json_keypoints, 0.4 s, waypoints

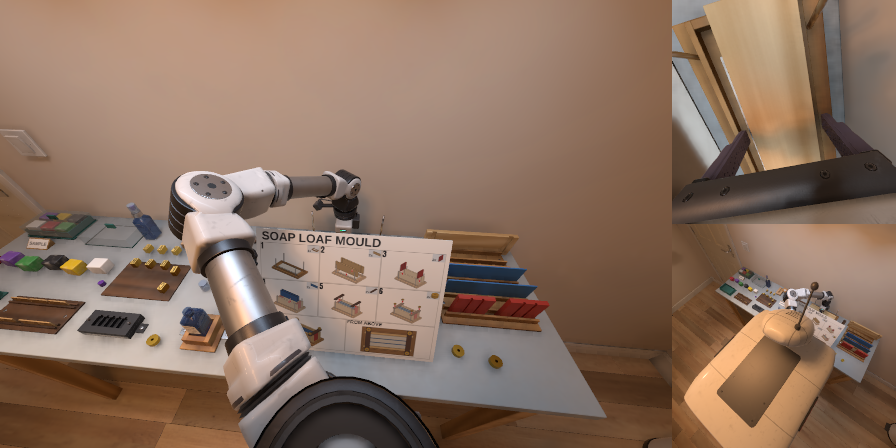R 781 34 909, -1 0 -100, 100 0 -1, 99. Base. Camera 252 8 1484, 73 7 -68, 10 -100 0
{"arm": {"points": [782.2, 33.6, 1029.2, 721.4, 33.8, 909.8, 840.5, 33.8, 908.5]}, "base": [0.0, 0.0, 0.000]}

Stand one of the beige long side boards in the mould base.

{"arm": {"points": [782.0, 33.8, 1022.2, 741.3, 34.1, 902.5, 820.4, 34.1, 901.8]}, "base": [-0.1, 0.1, 0.000]}
